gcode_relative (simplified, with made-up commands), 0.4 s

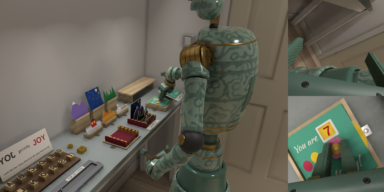R 393 -276 859, 41 -13 -91, -30 -95 0, 16. L 212 145 720, 33 -91 -25, -65 -41 64, 110. Base. Camera -226 1226 1508, 42 -83 -37, -89 -46 4

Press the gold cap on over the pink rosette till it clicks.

T1 G91 G1 X0.4 Y0.0 Z-8.1 A0.0 B0.0 C0.0 S0.0
